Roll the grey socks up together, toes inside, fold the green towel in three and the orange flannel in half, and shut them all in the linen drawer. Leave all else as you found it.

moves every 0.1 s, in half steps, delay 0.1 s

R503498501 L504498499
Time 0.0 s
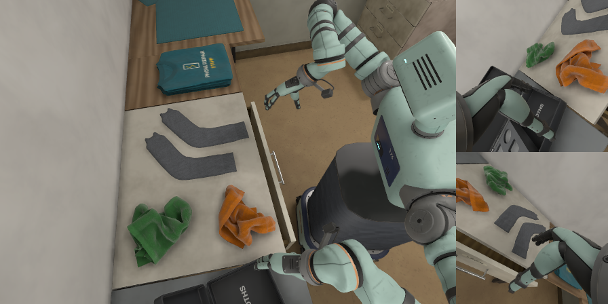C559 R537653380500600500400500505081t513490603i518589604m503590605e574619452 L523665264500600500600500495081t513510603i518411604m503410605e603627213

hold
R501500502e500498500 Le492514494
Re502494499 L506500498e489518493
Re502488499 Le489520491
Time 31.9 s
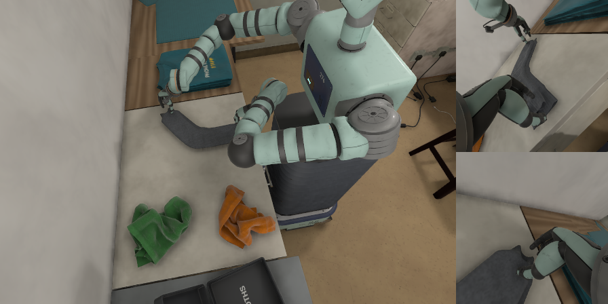C559 R424695419492598481425506565028t513512605i513568606m505537562e490639472 L506694397500600500600500510023t513485604i513436605m506464562e505638330

R501464496492504488500 L480456462500512500500
R501474496495502491500 L471464448500518500500
R501484497498502494500 L460472435500524500500
L453476425500526500500e531512381
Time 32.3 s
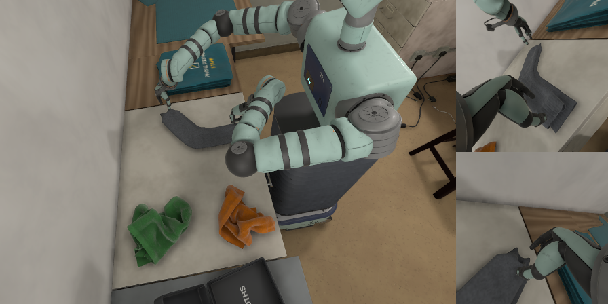C559 R424688419500597476427517567028t513512605i513568606m505537562e489636471 L501685389500600500600500500023t513485604i513436605m506464562e504633318

L452480421498528501500
R504496499 L452480421498528501500
L452480423500528500500
L452480421501530502500
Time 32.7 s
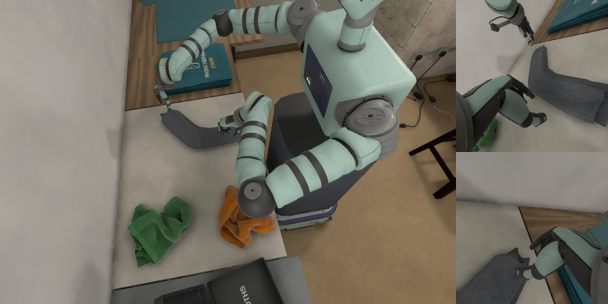C559 R424688419501597476428517567028t513512605i513568606m505537562e489635471 L490681372500600500598500479023t513485604i513436605m506464562e513633293

L450480421499530503500
L450480421498530501500
L450480423500530500500
L450480423500528500500
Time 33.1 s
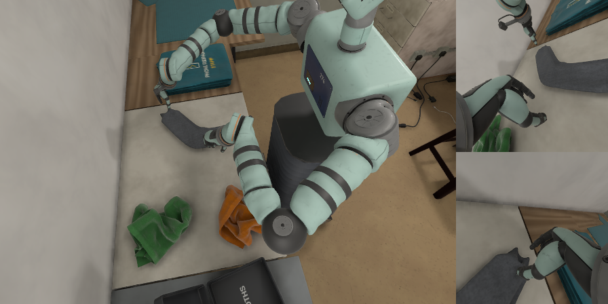C559 R424687419501597476428517567028t513512605i513568606m505537562e489635471 L479677355500600500591500458023t513485604i513436605m506464562e525628275

L454480429500528500500
L461482437500524500500
L470484451499518503500
L479488467499514503500
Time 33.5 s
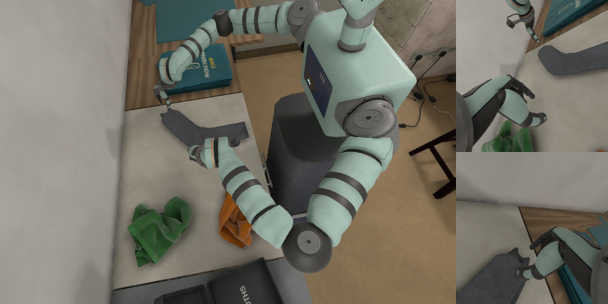C559 R424687419501597476428517567028t513512605i513568606m505537562e489635471 L468673339501600501580500440023t513485604i513436605m506464562e533623267

L490492482
L498496494500502500500
hold
hold
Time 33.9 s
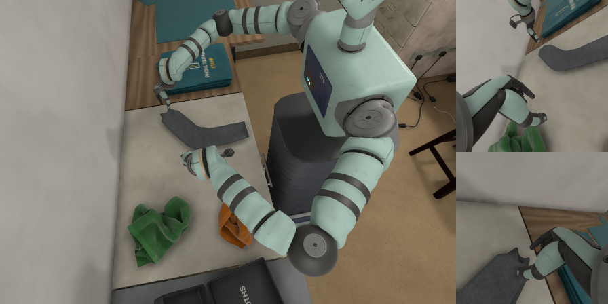C559 R424687419501597476428517567028t513512605i513568606m505537562e489635471 L465672334500600500576500435023t513485604i513436605m506464562e534622266

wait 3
R501498504 L501498504
hold
R503496501
hold
